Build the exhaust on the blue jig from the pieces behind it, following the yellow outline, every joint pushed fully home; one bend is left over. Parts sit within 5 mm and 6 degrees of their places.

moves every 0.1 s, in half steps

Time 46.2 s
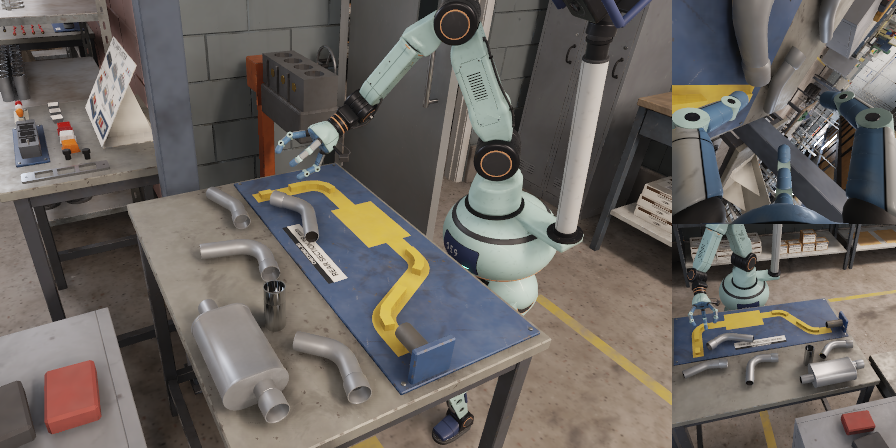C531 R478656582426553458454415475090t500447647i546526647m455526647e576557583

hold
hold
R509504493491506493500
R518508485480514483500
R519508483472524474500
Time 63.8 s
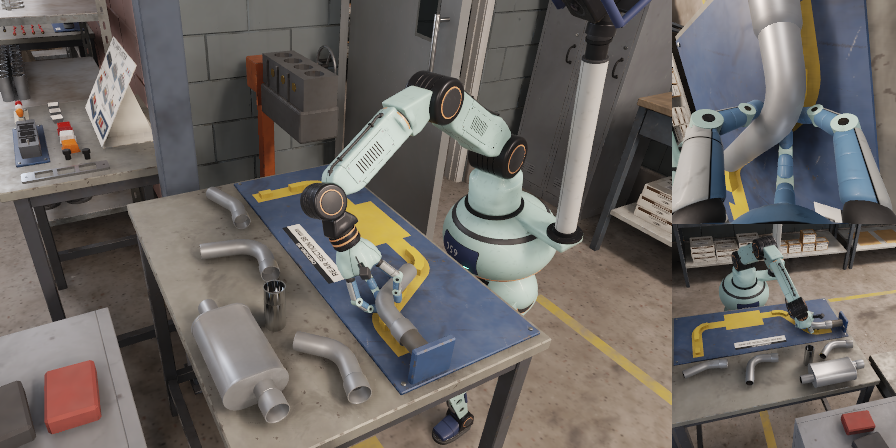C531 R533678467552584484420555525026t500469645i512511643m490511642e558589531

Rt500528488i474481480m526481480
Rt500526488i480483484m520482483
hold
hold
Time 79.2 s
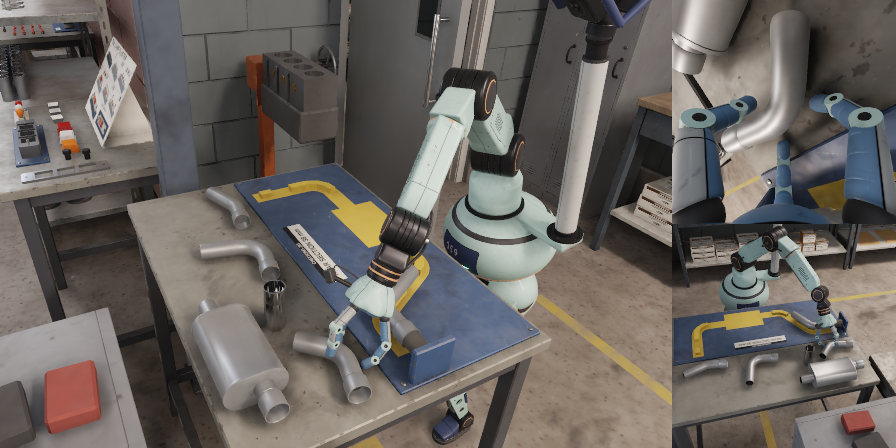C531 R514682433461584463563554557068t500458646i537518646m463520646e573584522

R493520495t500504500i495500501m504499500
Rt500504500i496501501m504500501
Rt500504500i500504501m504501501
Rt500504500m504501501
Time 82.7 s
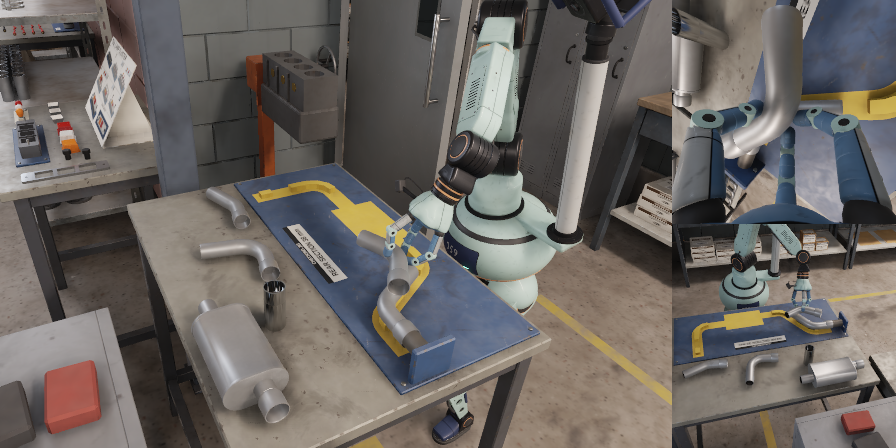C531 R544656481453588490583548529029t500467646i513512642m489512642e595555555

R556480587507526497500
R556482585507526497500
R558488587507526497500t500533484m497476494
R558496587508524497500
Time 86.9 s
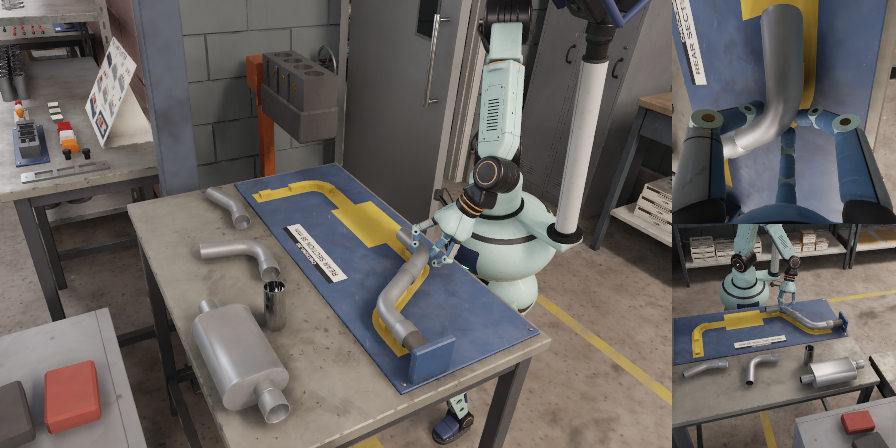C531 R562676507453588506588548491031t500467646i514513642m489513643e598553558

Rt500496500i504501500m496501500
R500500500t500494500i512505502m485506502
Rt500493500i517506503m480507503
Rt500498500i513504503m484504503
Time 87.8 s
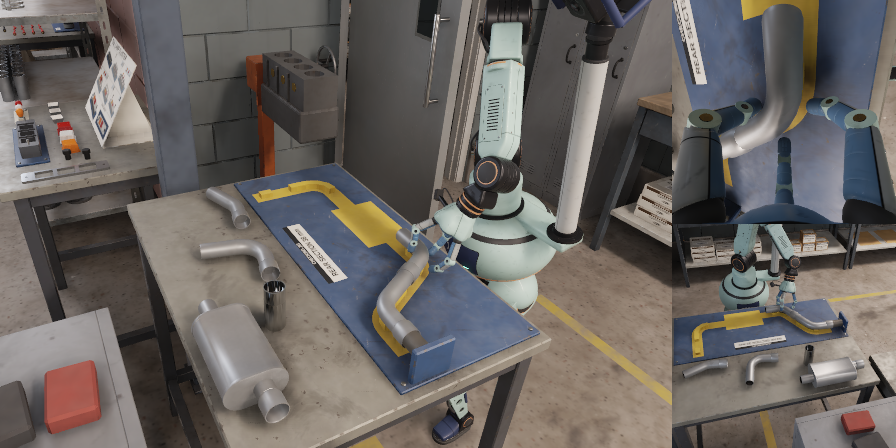C531 R562676507453588506587548492059t500463647i532519646m468519646e598553558

R510482499t500488500i511506501m489506501
R521462497t500476500i521512501m479512501
R523448497t500466500i529517500m471516500
R521442497t500468499i526515500m474515500
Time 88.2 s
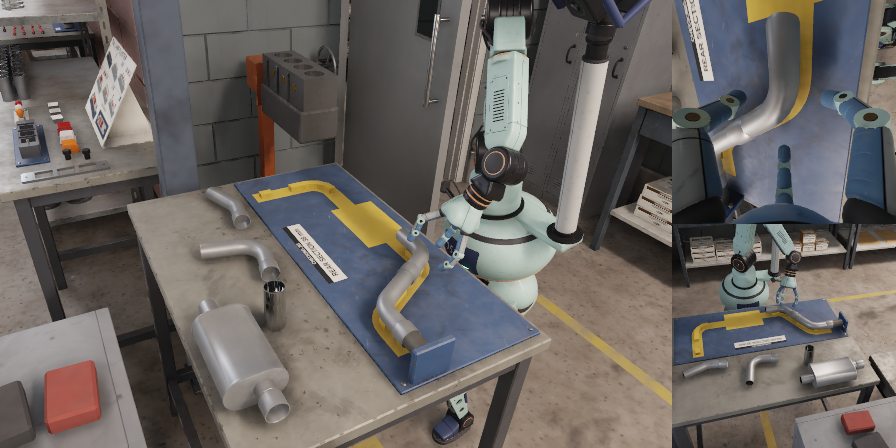C531 R564670507453588506587548492093t500445648i547527648m453527648e600552563

R514446498t500479499i519511499m481511499
R506458499t500491499i510506499
R502476500m496502499
R500492500
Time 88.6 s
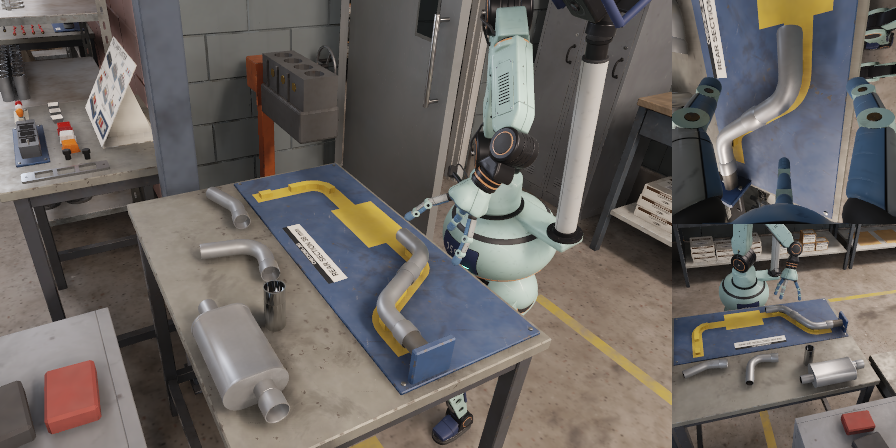C531 R567660506453588506588548492142t500418647i571541647m429541647e601550570

hold
hold
B501501500
B507504500
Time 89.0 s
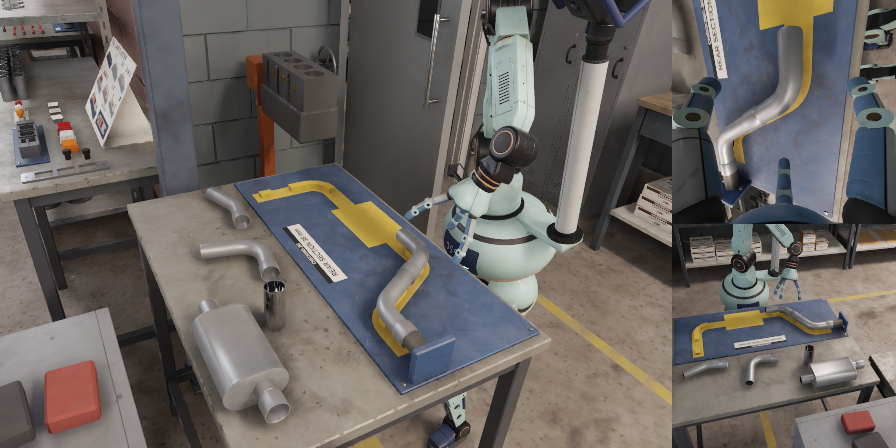C531 R567659506453588506587548492142t500418646i571541647m429541646e601550570

B518511500
B530520501
B540526501
B546530501
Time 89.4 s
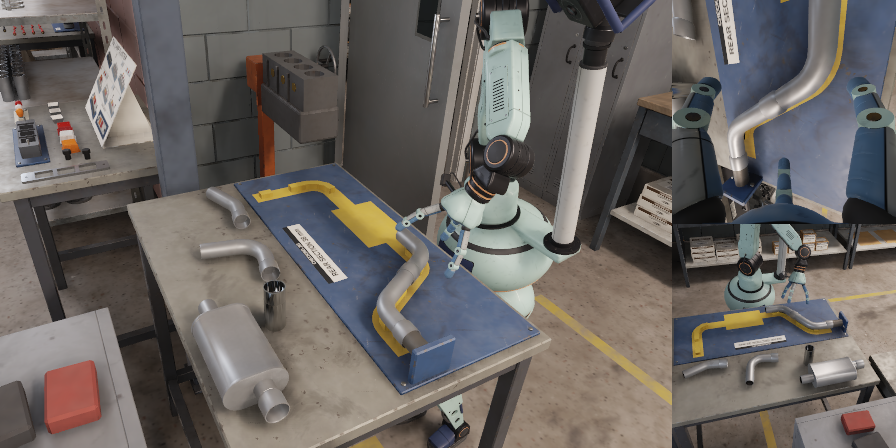C531 R559660491453588506587548492142t500418646i571541647m429541646e594550558

B547531501
B544529501
B538525501
B528518500
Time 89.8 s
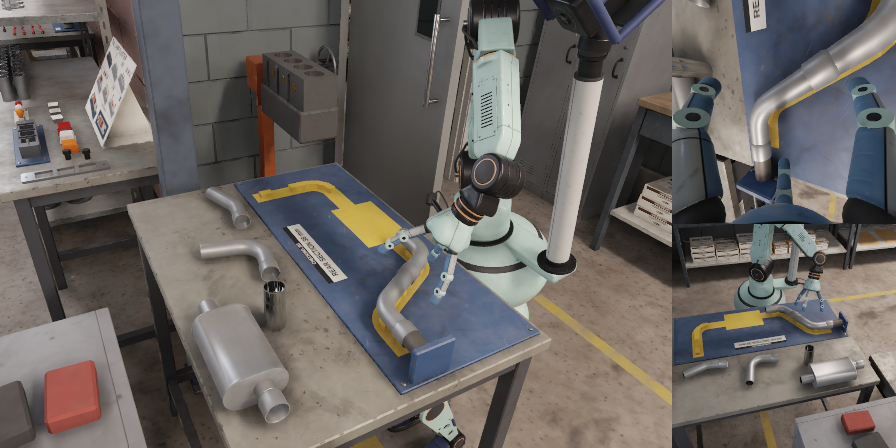C531 R549660471453588506588548492142t500418646i571541647m429541646e584550537

B515510500
hold
hold
hold
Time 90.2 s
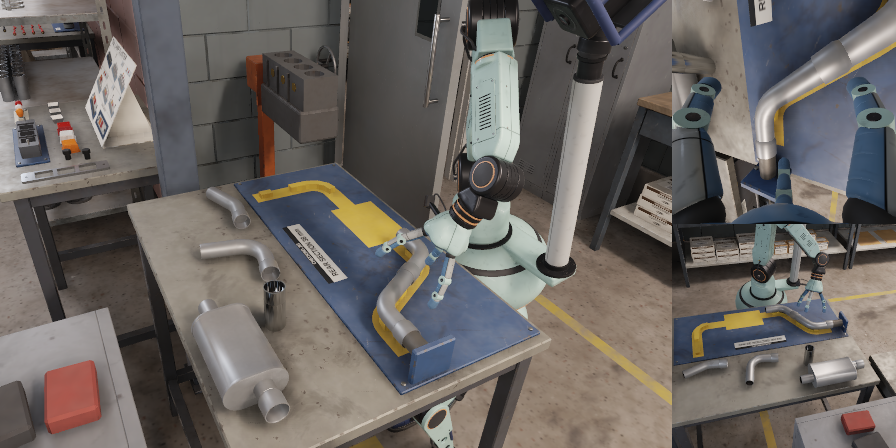C531 R548659470453588506587548492142t500418646i571541647m429541646e582550533

hold
hold
hold
hold
R475492488495502503500
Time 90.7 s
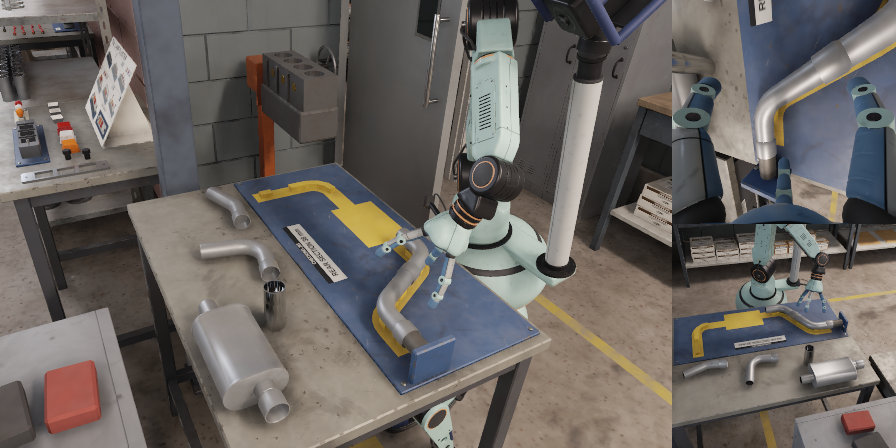C531 R548660469453588506588548492142t500418646i571541647m429541646e582550533

R449484474489500506500
R430478466482482512500
R421472462479462519500
R422472464480448523500
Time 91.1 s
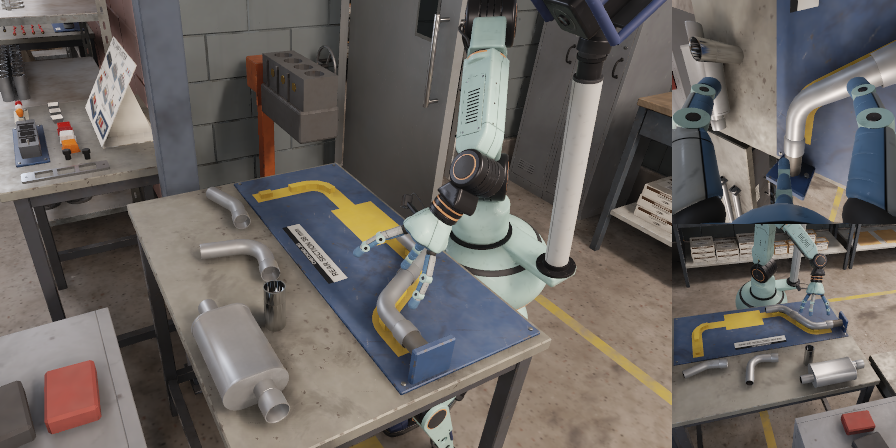C531 R534655462446584489584554497142t500418647i571541647m429541646e582550536

R428476467484440524500
R430476467489438523500
R428476467489440519500
R420474464481456503500
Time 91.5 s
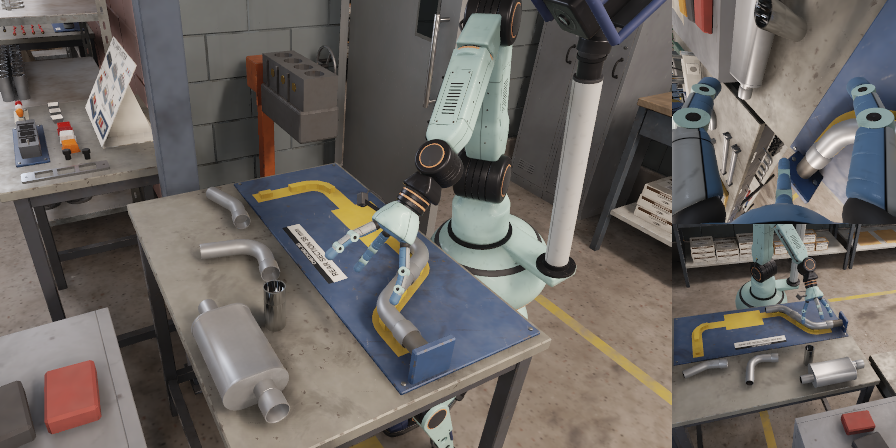C531 R518650453447573457570567526142t500418646i571541647m429541646e584549539

R413472459471470490500
R413472459475466490500
R422476466488456500500
R432482470501448510500
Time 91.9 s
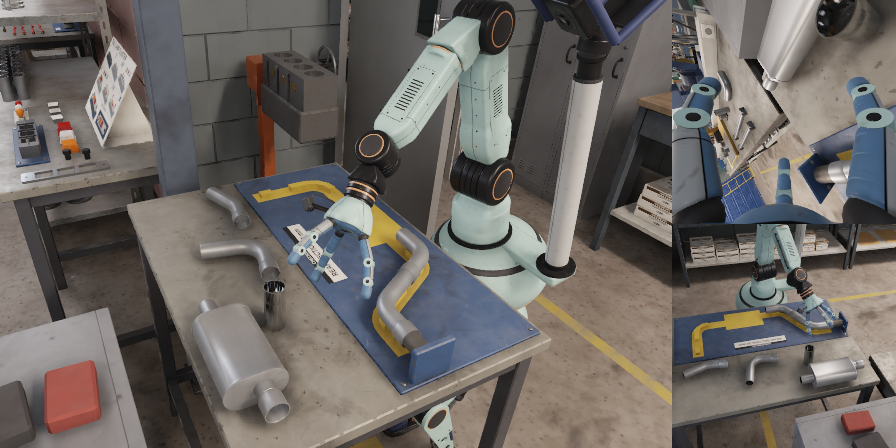C531 R503646445463568437567567532142t500418646i571541647m429541646e575552531

R436488468508440517500
R438496471512438518500
R439502473514438518500
R444508472517438519500
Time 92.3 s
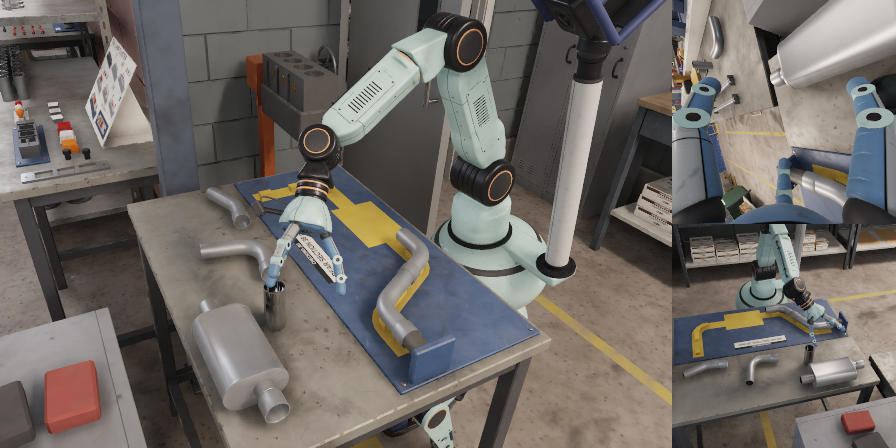C531 R488644437490570430533569564142t500418646i571541647m429541646e559559522

R446514472519440519500
R449520472522440517500
R453528473524442518500
R457536474526446518500
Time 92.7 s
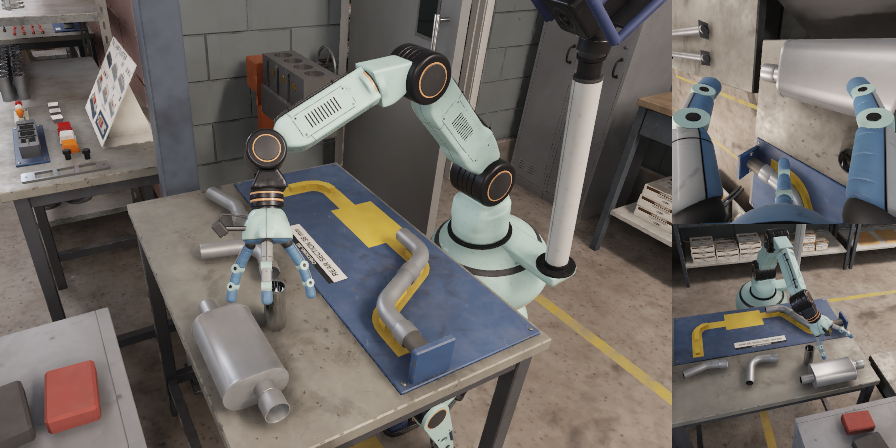C531 R478649431510581443490558581142t500418646i571541647m429541646e542574512

R459544474528448518500
R460554472526458516500
R460562470520468515500
R470560473513480510500
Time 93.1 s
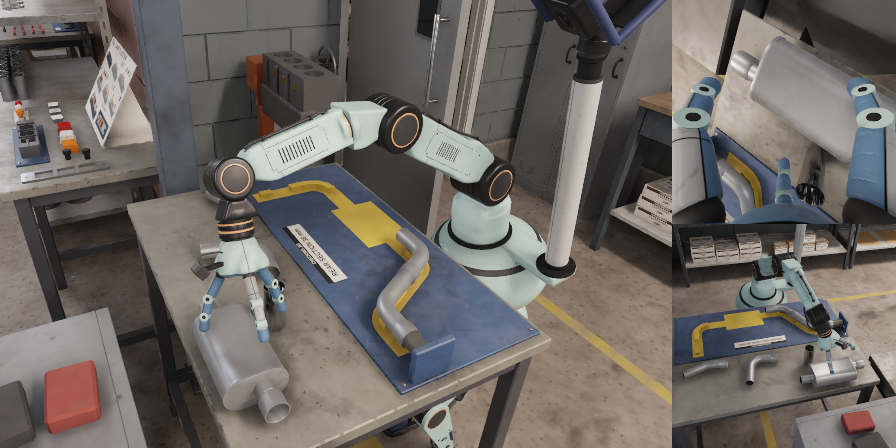C531 R469660426515592463457539581142t500418646i571541647m429541646e530595499

R483550477505492505500
R494528487
R499508496500500500500
hold
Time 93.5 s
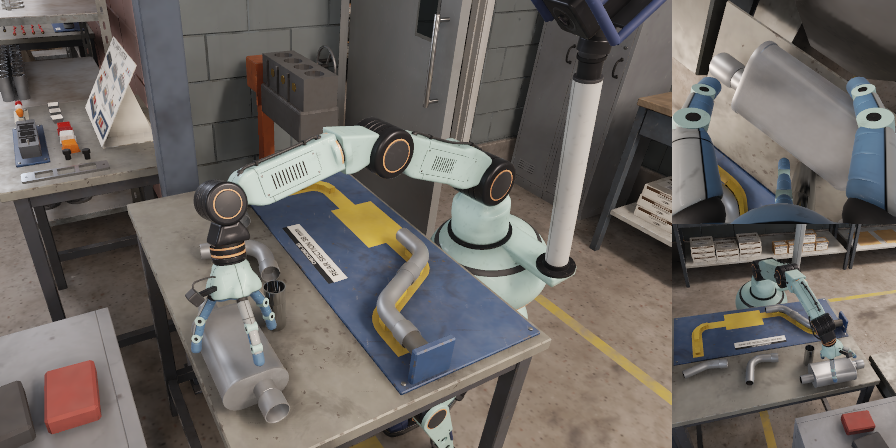C531 R467667423515593467453536580142t500418646i571541647m429541646e527604495

hold
R503516496498500502500
R505534493
R507542491498502502500
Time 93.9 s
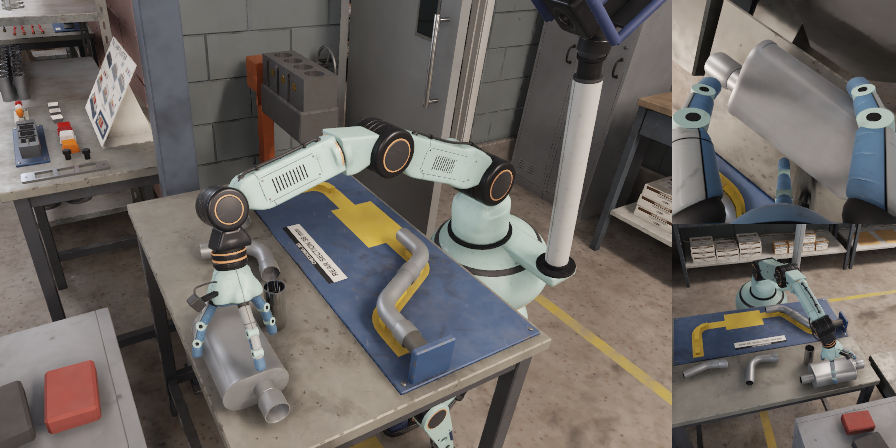C531 R467670422515593466453537580142t500418646i571541647m429541646e527604495

R506542489
R506532489
R503524490
R503514494500500500500i497500501
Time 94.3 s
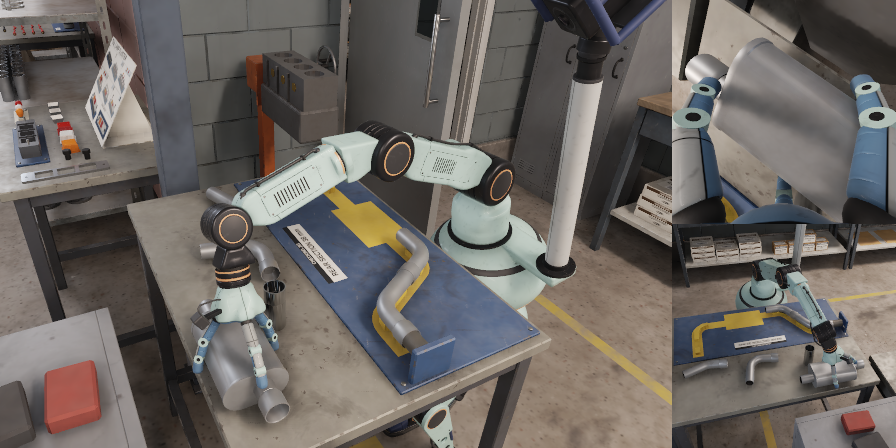C531 R468678420514593465453537580142t500418646i575542645m429541646e528605494

Ri495499502
Ri494499502
Ri493499503
Rt500506500i495499502
Ri496499502
Rt500505500
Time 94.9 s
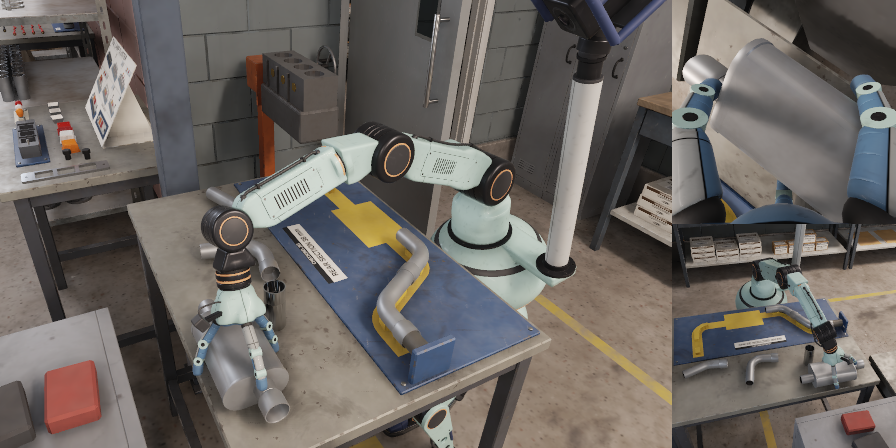C531 R468679420513593465452537580142t500421646i575542645m428541646e528605494

Rt500505501i496499502
hold
Ri496499502
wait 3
Rt500505502i488494505m509495503
Rt500518504i471484508m526485507
Rt500532504i454475507m543476505
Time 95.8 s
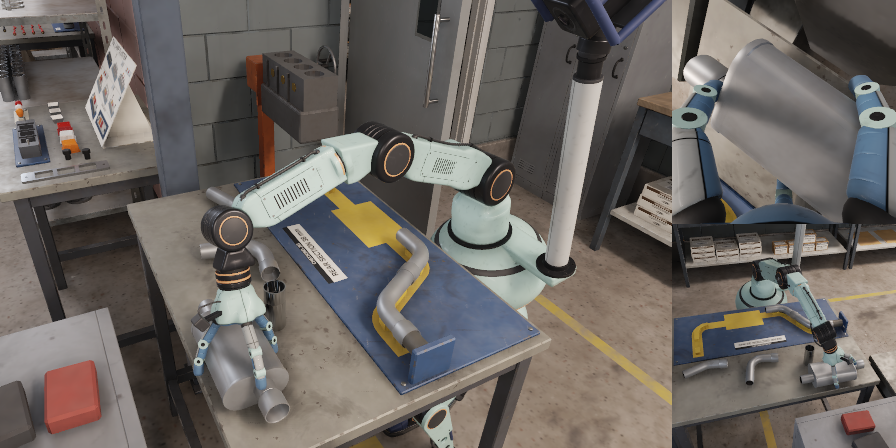C531 R468678420513593465453537580140t500425647i572539646m433537648e528605494

Rt500536502i451474504m546475502
Rt500535501i454481503m543481501
R502510502t500533501i456484503m540484501
Rt500531501
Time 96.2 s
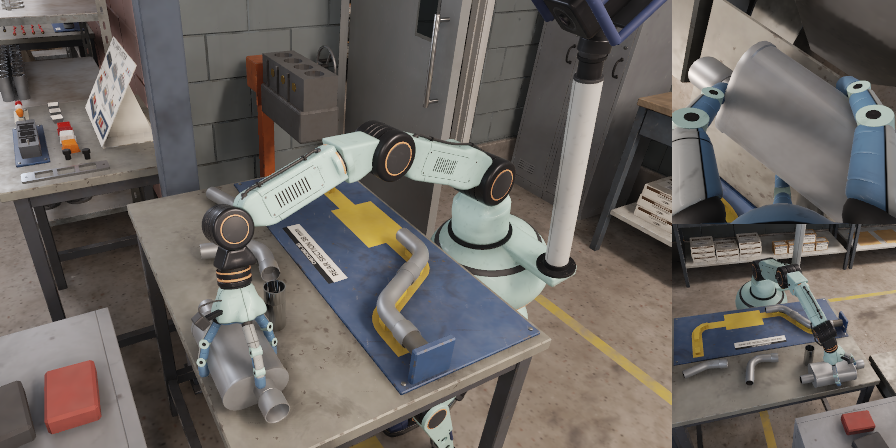C531 R469678419513593464453537580125t500430648i566532648m439531649e528605494

Ri455484503
Rt500504502
Rt500501502
Rt500506503
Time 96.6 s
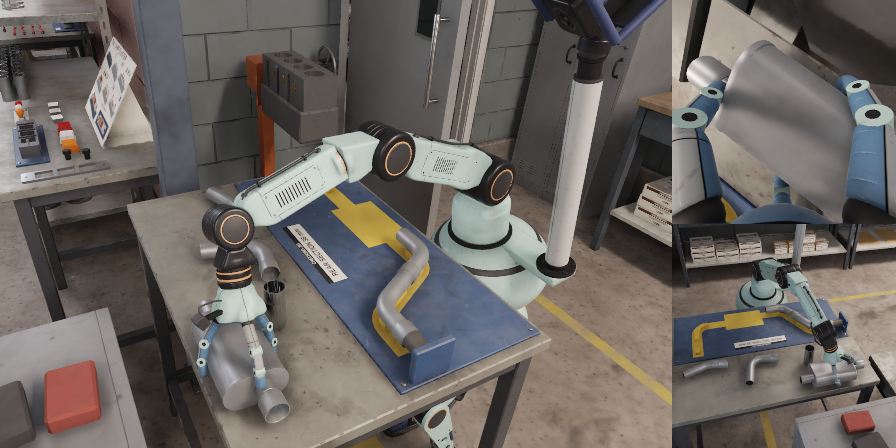C531 R468678420513593465453537580128t500424647i566529648m439528649e528605494

Rt500510504i456488502m539489501
Rt500513505
Rt500513505
hold
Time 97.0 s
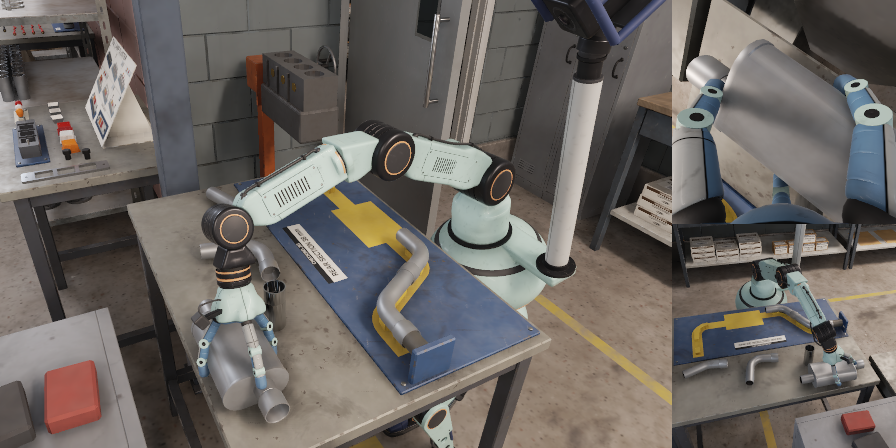C531 R468678420513592464453538580128t500422649i566529648m439527649e528605494

hold
hold
hold
R502496500
R504478501
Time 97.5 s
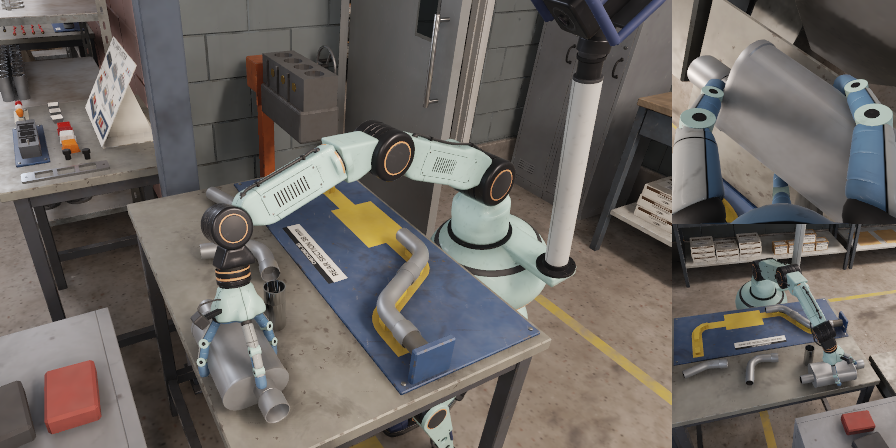C531 R468677420514592464453538580128t500423649i566529648m439527649e528605494

R504454501
R504430503
R505414507t500496497
R506400511t500487493i458489501
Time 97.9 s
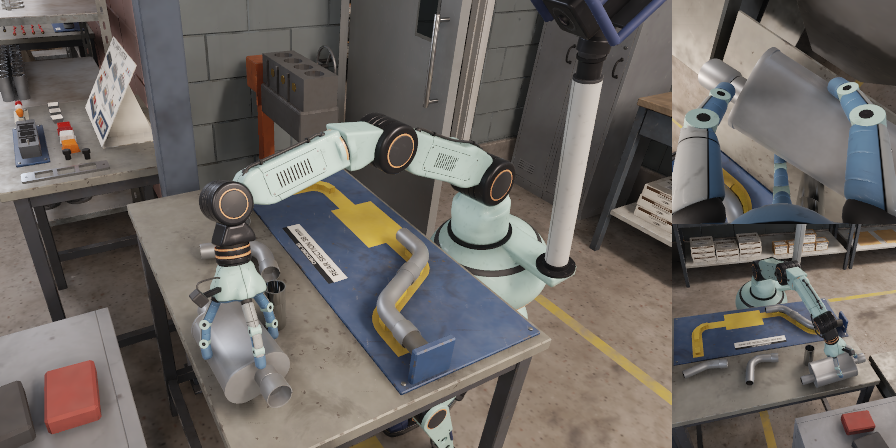C531 R469663420514592464453538580102t500428650i545523652m452525652e529601495

R511412520i463493500m540488499
R514448526t500497498i488496498m514495498
R522468544t500503501
R523476548t500502502
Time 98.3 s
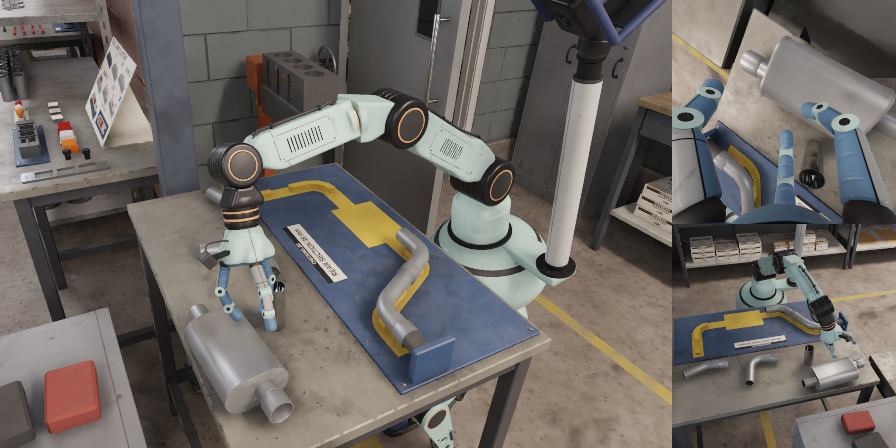C531 R473651427513593465453537580074t500421646i523518650m478517650e534590500

R514486528t500498500
hold
hold
Rt500499500
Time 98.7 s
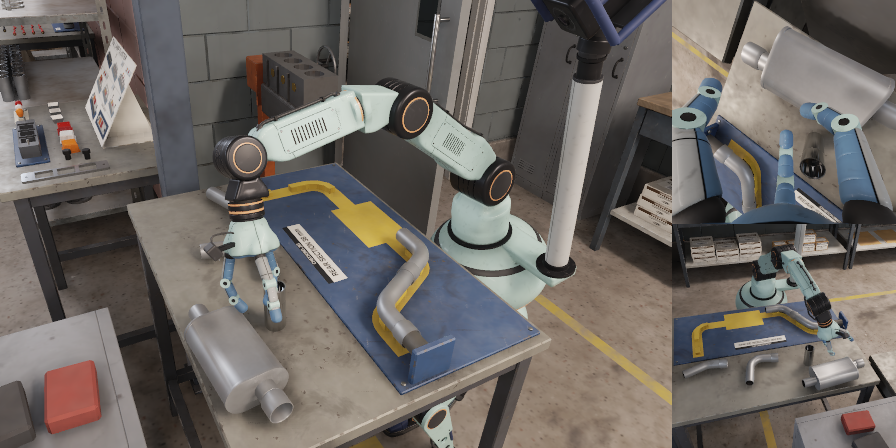C531 R474650429514593465453537580075t500419646i523517650m478517650e536585502

Rt500499500
R496506497t500515502i521508497m480508497
R483522491500496500500t500518501i533515497m467515497
R472540486500492500500t500502500i539519497m460520497
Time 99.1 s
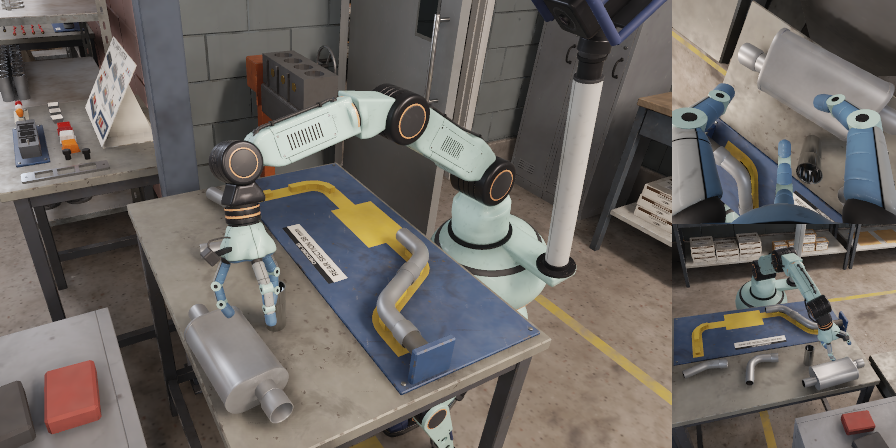C531 R472653428514593465451537579099t500433648i546527649m455526649e534588501

R463554478498488500500t500487499i531517498m468518498
R465558477498488500500i519511498m481511498
R479554479498492500500
R492542483
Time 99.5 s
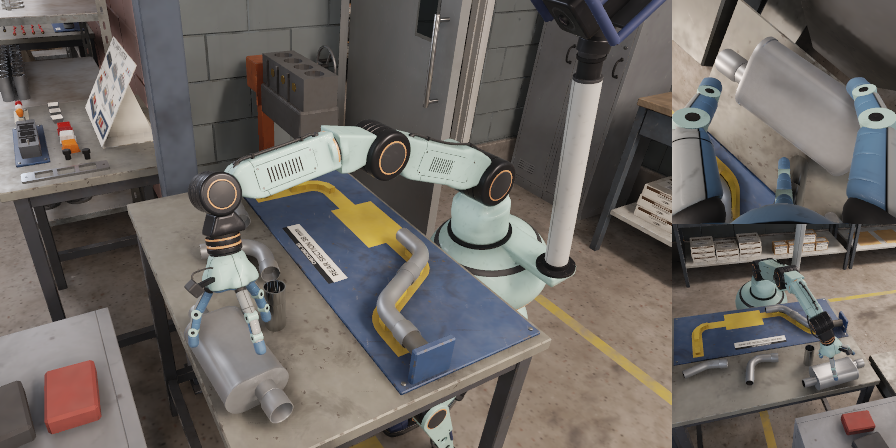C531 R466665424517592466446538575142t500418647i571541646m429541647e526605496

R499522492t500499500
R500506498500500500500
hold
hold
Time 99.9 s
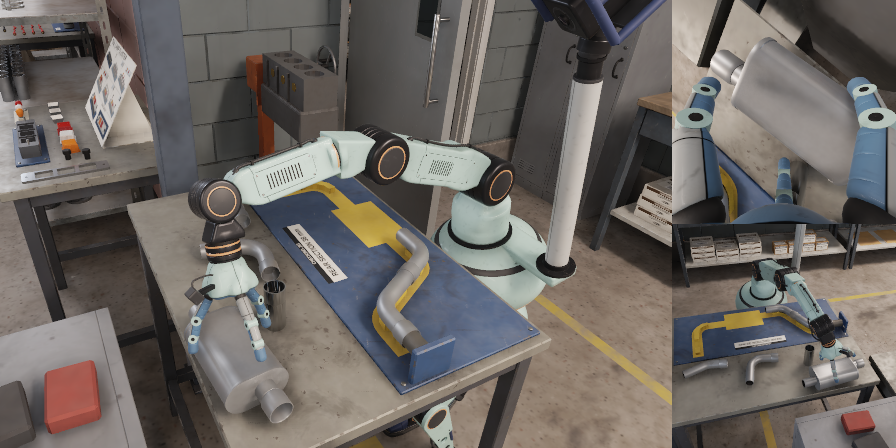C531 R466667423517592466446538575142t500417647i571541646m429541647e526607495

R501512494
R502526488
R504534486
R506536487
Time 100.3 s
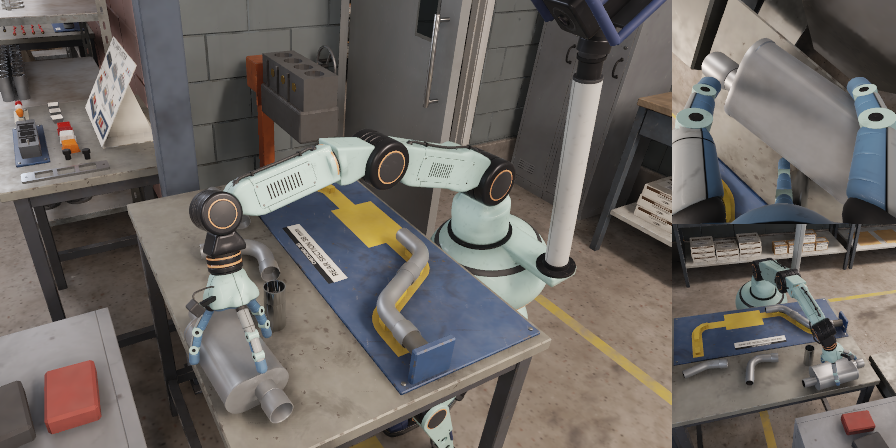C531 R467672421517592466446538575142t500417647i571541646m429541647e525609494

R506534487
R506530487
R505524491
R503520494i498499501
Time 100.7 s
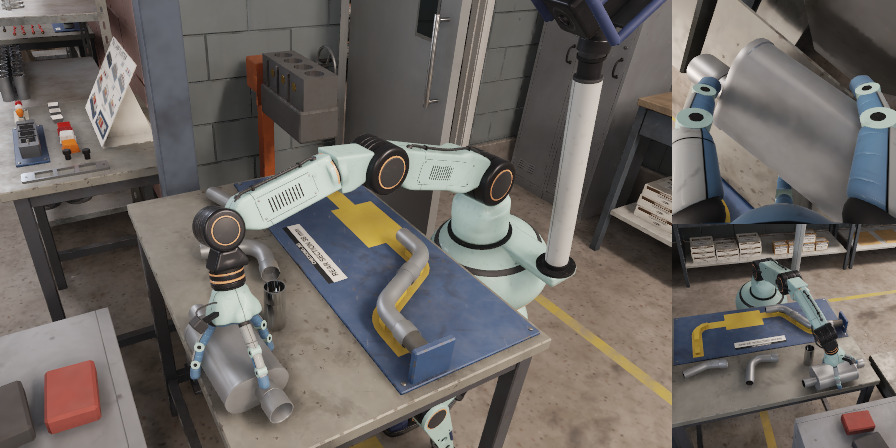C531 R467678419517592466446538575142t500417647i574542645m429541647e526611493

R503512496
Ri495499502
R502504500i494499503
hold
Rt500506500
Ri495499502
